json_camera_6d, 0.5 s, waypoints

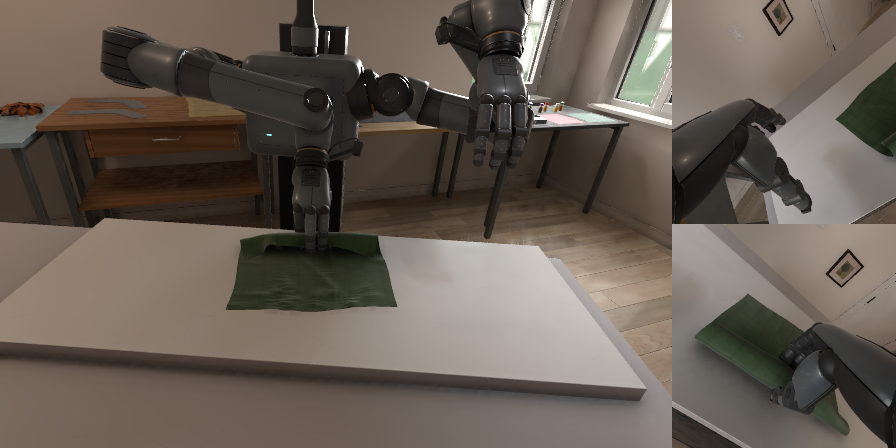R -35 30 729, -4 90 44, -1 44 -90, 24, tips 15 23 123, 25 63 125, 6 65 126, -14 43 56. L 228 -124 615, -4 87 49, 10 -48 87, 96, tips 17 13 122, 29 -106 123, 6 -107 125, -18 -107 121. Camera 434, 4 -87 -48
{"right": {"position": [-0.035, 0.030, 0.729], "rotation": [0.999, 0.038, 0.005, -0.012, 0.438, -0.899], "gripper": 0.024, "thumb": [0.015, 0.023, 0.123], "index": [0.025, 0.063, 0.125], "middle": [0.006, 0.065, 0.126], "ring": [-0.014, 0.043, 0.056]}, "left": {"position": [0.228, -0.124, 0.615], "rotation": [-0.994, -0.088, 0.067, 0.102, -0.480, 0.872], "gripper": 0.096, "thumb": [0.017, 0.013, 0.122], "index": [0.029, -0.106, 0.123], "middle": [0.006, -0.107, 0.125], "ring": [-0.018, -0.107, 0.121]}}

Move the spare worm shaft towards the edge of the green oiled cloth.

{"right": {"position": [-0.035, 0.033, 0.744], "rotation": [0.999, 0.041, 0.008, -0.011, 0.443, -0.896], "gripper": 0.010, "thumb": [0.021, 0.063, 0.108], "index": [0.023, 0.042, 0.117], "middle": [0.006, 0.042, 0.115], "ring": [-0.013, 0.042, 0.056]}, "left": {"position": [0.228, -0.125, 0.616], "rotation": [-0.994, -0.087, 0.068, 0.101, -0.479, 0.872], "gripper": 0.096, "thumb": [0.017, 0.013, 0.122], "index": [0.029, -0.106, 0.123], "middle": [0.006, -0.107, 0.125], "ring": [-0.018, -0.107, 0.121]}}
